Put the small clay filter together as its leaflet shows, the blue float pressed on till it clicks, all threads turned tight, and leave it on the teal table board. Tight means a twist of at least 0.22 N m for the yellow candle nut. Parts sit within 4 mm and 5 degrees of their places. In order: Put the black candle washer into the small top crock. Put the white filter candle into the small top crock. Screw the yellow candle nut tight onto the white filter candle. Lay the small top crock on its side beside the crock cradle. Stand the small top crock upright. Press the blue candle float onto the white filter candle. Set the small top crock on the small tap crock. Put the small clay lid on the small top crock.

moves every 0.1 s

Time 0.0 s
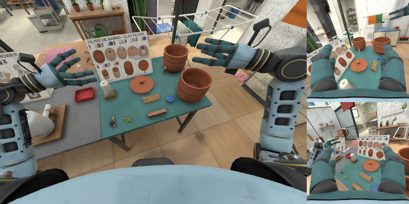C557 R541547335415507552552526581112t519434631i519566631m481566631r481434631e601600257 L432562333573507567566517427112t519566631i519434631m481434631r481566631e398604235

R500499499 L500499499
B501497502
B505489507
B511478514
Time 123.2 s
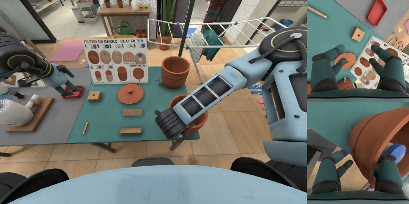C557 R525618293526592529562461568024t519480631i519520631m481520631r481480631e574535305 L406584330486590540450458576058t519537631i519462631m481463631r481537631e372543245

Rt500505500i500495500m500495500r500505500
Rt500505500i500495500m500495500r500505500
Rt500505500i500495500m500495500r500505500
Rt500505500i500495500m500495500r500505500
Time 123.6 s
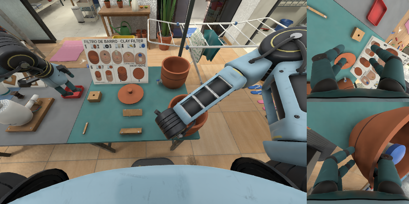C557 R525618293526592529562461568012t519486631i519515631m481514631r481486631e574535305 L406584330486590540450458576058t519537631i519462631m481463631r481537631e372543245

Rt500505500i500495500m500495500r500505500
Rt500501500i500495500m500495500r500505500
Ri500495500m500499500r500505500
Rt500508496i500490495m500489495r500511495
Rt500519490i500475486m500474485r500526485
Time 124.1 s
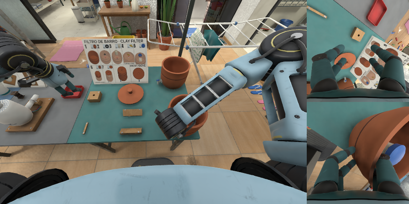C557 R525618293526592529562461568006t519488631i519510631m481511631r481489632e574535305 L406584330486590540450458576058t519537631i519462631m481463631r481537631e372543245

Rt500528483i500464473m500463473r500538472
Rt500528483i500463472m500462471r500538470
R501498499t500526484r500537471
R501495499501500499500t500525485r500536472
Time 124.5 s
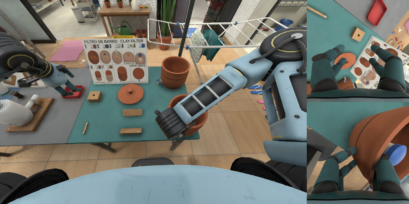C557 R525619293525593528562462568002t519491629i519509630m481509630r481491630e575535304 L406584330486590540450458576058t519537631i519462631m481463631r481537631e372543245

R501489501
R501477507
R502463514
R502448522502499499500
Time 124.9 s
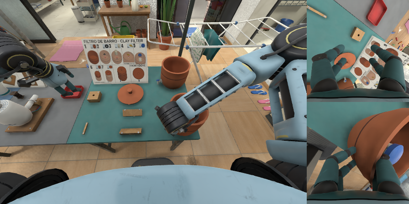C557 R525613295524593526563465569002t519490630i519509630m481509630r481490630e578533302 L406584330486591540450458576058t519537631i519462631m481463631r481537631e372543244

R502429528503497498500
R502422532504493497500
R503420534505489497500e521469476
R503423536506486496500e517475479
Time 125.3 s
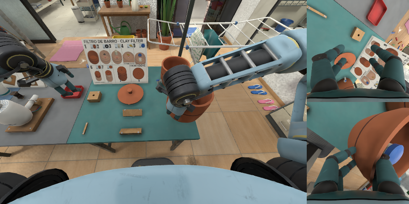C557 R526592305521594527558466574002t519490630i519509630m481509630r481490630e588525295 L406584330486590540450458576058t519537631i519462631m481463631r481537631e372543244

R504427538506486496500e514479481
R504432542506486496500e509482485
R505439548506486496500e505487490
R505451556507486497500e502492495
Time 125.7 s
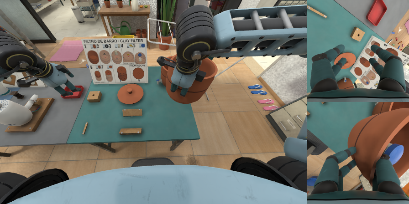C557 R527572319516594530546465582002t519490630i519508630m481508630r481490630e593520290 L406584330486590540450458576058t519537631i519462631m481463631r481537631e372543244

R506465564507485497500e498498500
R507479569507485497500e495503505
R507489573508485496500e493506508
R508495574509486496500e489507511
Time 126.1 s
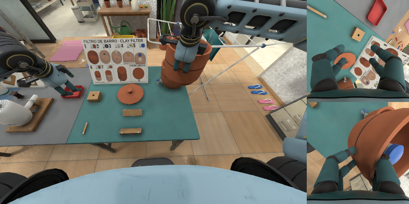C557 R529567341511594533532465588002t519490630i519509630m481508630r481490630e593522291 L406584330486590540450458576058t519537631i519462631m481463631r481537631e372543244

R507497573509487497500e486507512
R507497571509489497500e482507514
R506496565509491498500e480507514
R505495555e480506513
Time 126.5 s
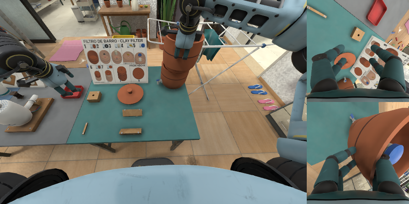C557 R531568363508593536522463591002t519490630i519508630m481509630r481490630e587525295 L406584330486590540450458576058t519537631i519462631m481463631r481537631e372543243

R504494542e483504510
R502493525e488501506
Re494500503
hold
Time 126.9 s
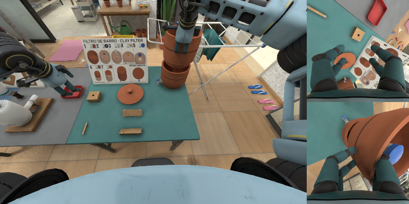C557 R532569372508593537520462590002t519490630i519509630m481508630r481490630e583526297 L406584329486591540450458576058t519537631i519462631m481463631r481537631e372543243

hold
R499493498
hold
R500495498
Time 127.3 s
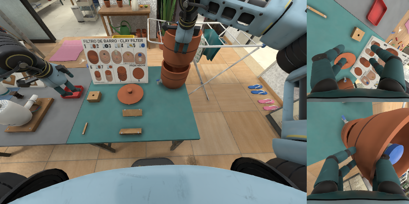C557 R532569373508592538520462590002t519490630i519508630m481508630r481490630e582526298 L406584330486591540450458576058t519537631i519462631m481463631r481537631e372543243

R500498497
R500502497
R500505497
R500506497
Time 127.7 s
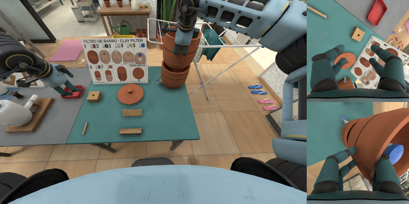C557 R532571373508592538520461590002t519490630i519508630m481508630r481490630e583527298 L406584330486590540450458576058t519537631i519462631m481463631r481537631e372543243

R500504497507500498500
R500502497508500498500
R500499497509500498500
R500496497509500498500
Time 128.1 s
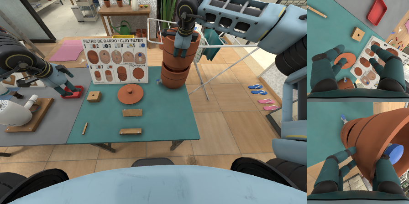C557 R532574373508591540520459589002t519490630i519508630m481508630r481490630e584528298 L406584330486591540450458576058t519537631i519462631m481463631r481537631e372543243

hold
R500493497
hold
hold
R499496495
